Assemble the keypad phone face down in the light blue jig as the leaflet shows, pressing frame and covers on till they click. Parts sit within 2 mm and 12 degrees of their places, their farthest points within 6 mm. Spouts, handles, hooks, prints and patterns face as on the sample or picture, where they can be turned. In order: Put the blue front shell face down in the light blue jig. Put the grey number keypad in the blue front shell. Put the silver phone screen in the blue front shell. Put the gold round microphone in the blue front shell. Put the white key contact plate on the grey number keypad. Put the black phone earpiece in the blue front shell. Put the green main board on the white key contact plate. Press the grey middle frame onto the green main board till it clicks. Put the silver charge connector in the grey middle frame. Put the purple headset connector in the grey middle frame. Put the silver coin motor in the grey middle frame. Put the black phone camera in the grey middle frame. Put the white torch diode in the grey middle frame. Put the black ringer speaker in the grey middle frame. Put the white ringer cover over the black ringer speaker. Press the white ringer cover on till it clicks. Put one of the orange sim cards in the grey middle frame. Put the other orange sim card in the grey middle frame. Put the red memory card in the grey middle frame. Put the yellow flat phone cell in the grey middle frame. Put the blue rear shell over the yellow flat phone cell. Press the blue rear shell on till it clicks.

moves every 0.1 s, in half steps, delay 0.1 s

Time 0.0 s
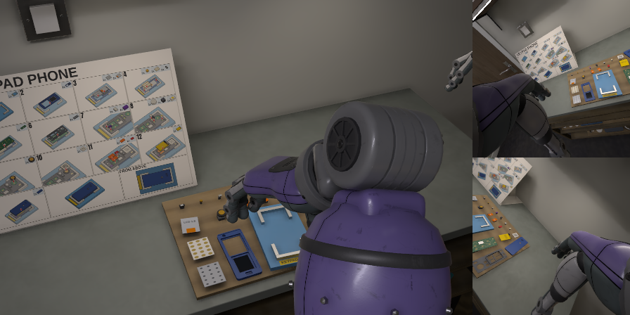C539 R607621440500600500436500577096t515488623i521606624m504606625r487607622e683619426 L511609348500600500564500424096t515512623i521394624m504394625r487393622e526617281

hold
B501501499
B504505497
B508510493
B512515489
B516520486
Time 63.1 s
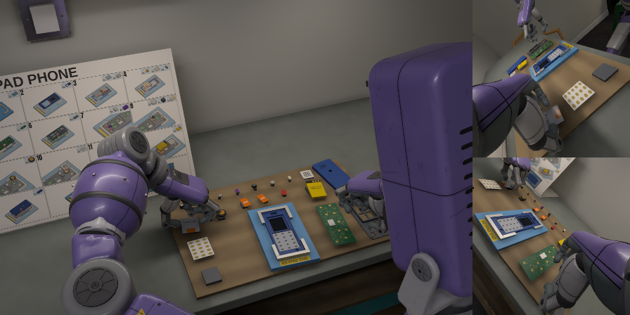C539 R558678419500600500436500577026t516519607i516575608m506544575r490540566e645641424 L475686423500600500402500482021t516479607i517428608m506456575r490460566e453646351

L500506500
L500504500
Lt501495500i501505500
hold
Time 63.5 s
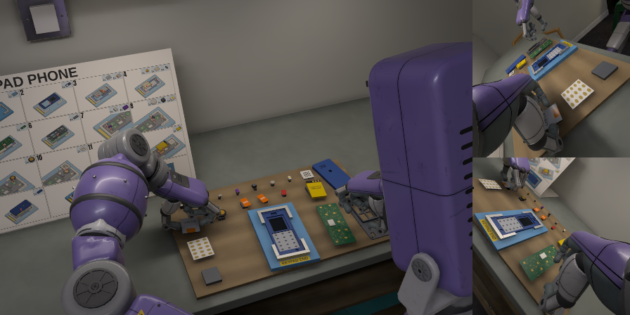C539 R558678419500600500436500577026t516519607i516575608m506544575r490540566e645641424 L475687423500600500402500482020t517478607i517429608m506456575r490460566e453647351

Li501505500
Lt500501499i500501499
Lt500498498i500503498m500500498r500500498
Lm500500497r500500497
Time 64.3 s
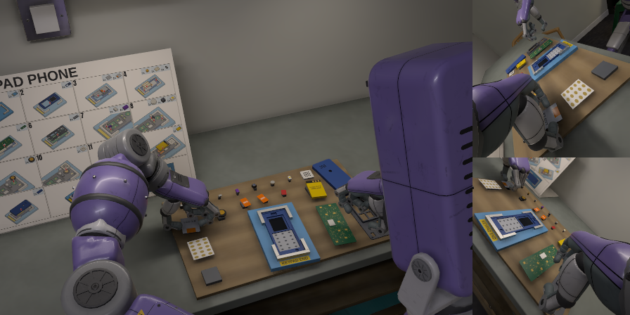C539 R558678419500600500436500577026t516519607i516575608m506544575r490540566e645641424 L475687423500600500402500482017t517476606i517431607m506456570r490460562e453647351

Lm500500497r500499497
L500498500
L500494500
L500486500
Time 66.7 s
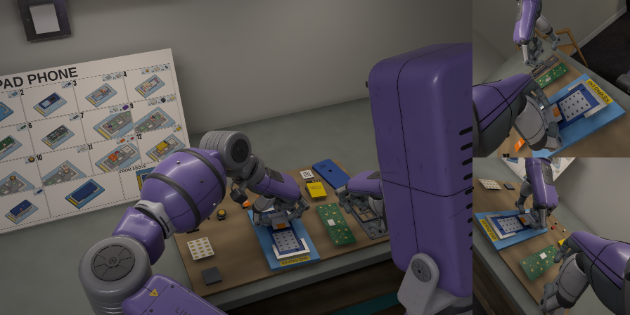C539 R558678419500600500436500577026t516519607i516575608m506544575r490540566e645641424 L519684423500600500403500474017t517476606i517431607m506456567r490459559e457643358

L498504501491502496500
L501504502491502498500
L501502502
hold
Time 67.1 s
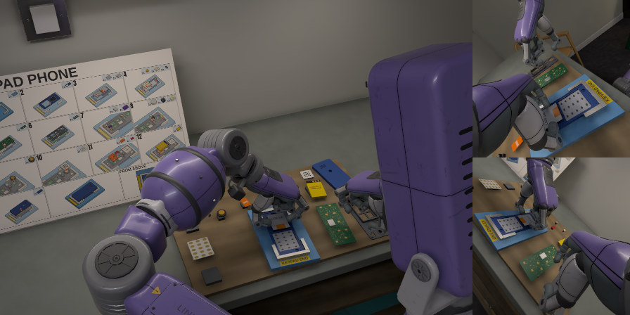C539 R558678419500600500436500577026t516519607i516575608m506544575r490540566e645641424 L519685423501600495403500475017t517476606i517431607m506456567r490459559e458644360

hold
L500502500
L502502501t499498500i501504499m500500499
L500500500
hold
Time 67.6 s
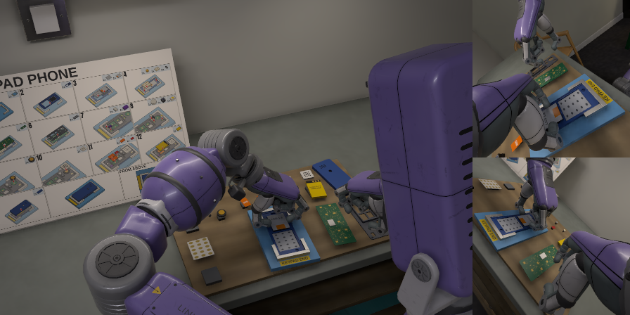C539 R558678419500600500436500577026t516519607i516575608m506544575r490540566e645641424 L519685423501600495403500475017t517476607i517431607m506456567r490459559e458644360

L498500499
hold
hold
hold
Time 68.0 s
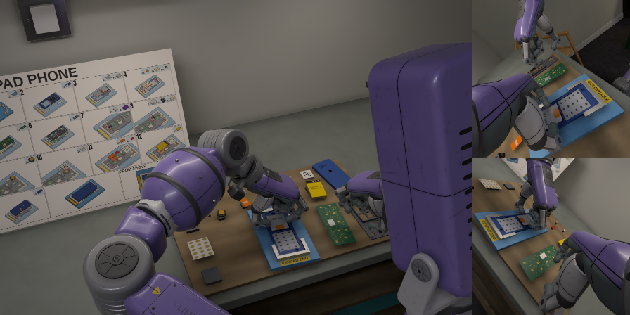C539 R558678419500600500436500577026t516519607i516575608m506544575r490540566e645641424 L519685423501600495403500475017t516477607i518431608m506456566r490459559e458644359

L500500500500496500500
L502500499500492500500
hold
hold
hold
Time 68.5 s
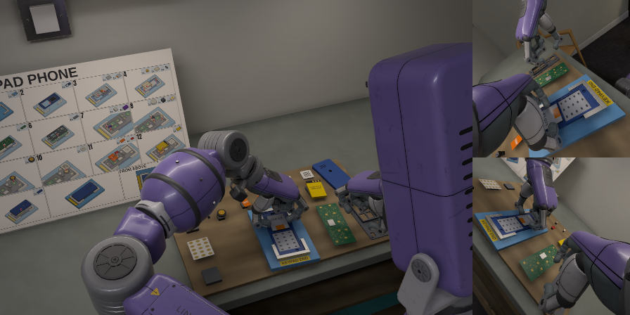C539 R558678419500600500436500577026t516519607i516575608m506544575r490540566e645641424 L519685423501600495404500472017t516477607i518431608m506456566r490459559e457644359

L498500501500498500500
L498500499
L500500500
L502500501
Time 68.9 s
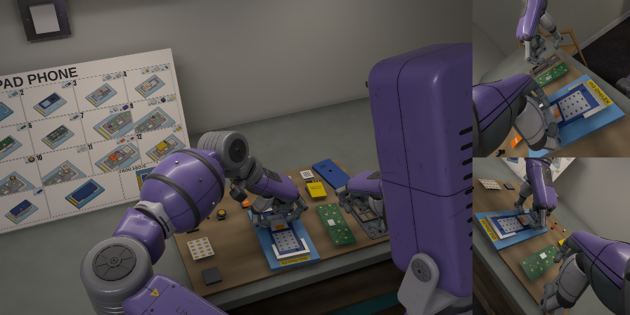C539 R558678419500600500436500577026t516519607i516575608m506544575r490540566e645641424 L519685423501600495404500471017t516477607i518431608m506456566r490459559e457644358

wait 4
L498500501
hold
L502500499
hold
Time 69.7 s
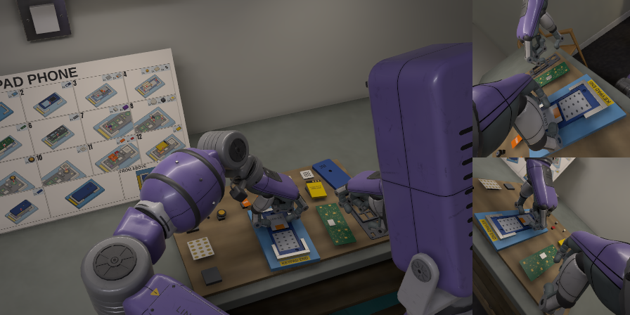C539 R558678419500600500436500577026t516519607i516575608m506544575r490540566e645641424 L519685423501600495404500471017t516477607i518431608m506456566r490459559e457644359

hold
hold
Lt500499499i500502499
Lt500501500i500501500
Li500499500
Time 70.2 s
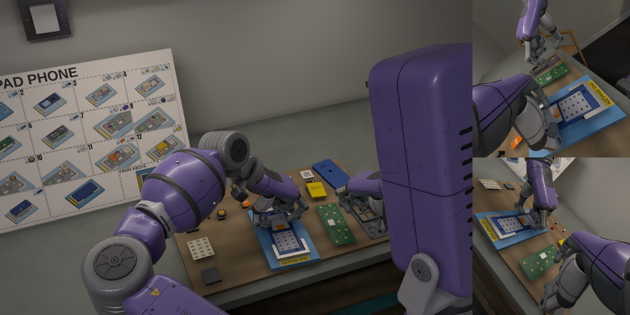C539 R558678419500600500436500577026t516519607i516575608m506544575r490540566e645641424 L519685423501600495404500471018t516477607i517431607m506456566r490459559e457644359

Lt500502500i500498500
Lt500501500m500500501r500500501
Lm500500504r500501504
Lm500500506r500501505
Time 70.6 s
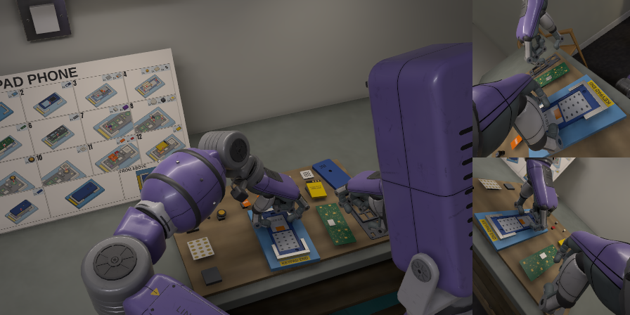C539 R558678419500600500436500577026t516519607i516575608m506544575r490540566e645641424 L519685423501600495404500471020t516478607i517429608m506456568r490459560e457644359

Lm500500506r500501505
Li499499500
L500494500m500500502r500500502
L500484500t500499499
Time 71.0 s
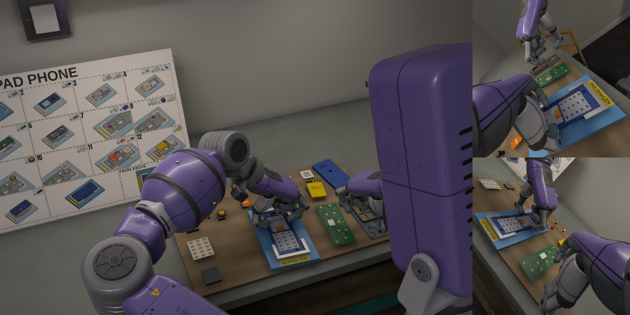C539 R558678419500600500436500577026t516519607i516575608m506544575r490540566e645641424 L519685423501600495404500471020t516478607i517429608m506456574r490460565e457644359

L494474502500498500500t501494499i501506500
L487470506500494500500t501488499i501512500
L469476515502484499500t501489500i501512500e492484486
L447484525502472499500i501505500e488486478
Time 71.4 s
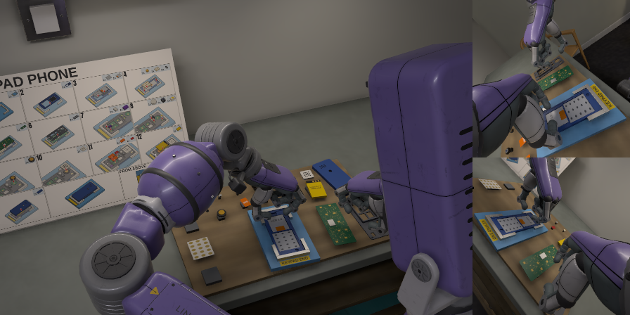C539 R558678419500600500436500577026t516519607i516575608m506544575r490540566e645642424 L516679425502600496406500466006t517469606i518438608m506456574r490460566e457641358

R500500500 L426490533502462501500t500496500i500504500e484492471
L410494541502452501500t500503500i501503499e483494469
L399500547502446501500t500498496i502512494m500500498r500500498e486492473
L399500547503448503500t500501500i500501500m500500501r500500501
